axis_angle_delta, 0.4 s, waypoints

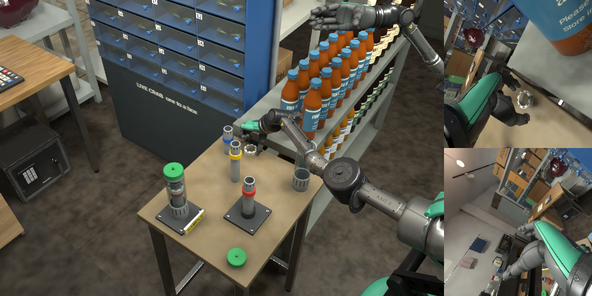R 576 -45 533, -8 99 12, 99 9 -6, 96, tips 15 -12 123, 21 106 124, 4 106 125, -13 107 122, -28 104 102. L 751 54 32, 7 23 -97, -96 27 0, 65, tips 15 -7 124, 24 -87 126, 6 -87 125, -10 -40 66, -21 -39 60. Camera 102 839 996, 51 -51 -69, -71 -70 -2

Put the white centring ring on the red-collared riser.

right position: 0.0 0.0 0.1; rotation: 0.50 -0.57 -0.66 0.4
left position: 0.1 -0.1 -1.4; rotation: 0.16 -0.53 -0.83 1.1; gripper: 6.5; thumb: 0.0 -0.1 0.0; index: 0.0 0.0 0.0; middle: 0.0 -0.1 0.0; ring: 0.0 0.0 0.0; little: 0.0 0.0 0.0
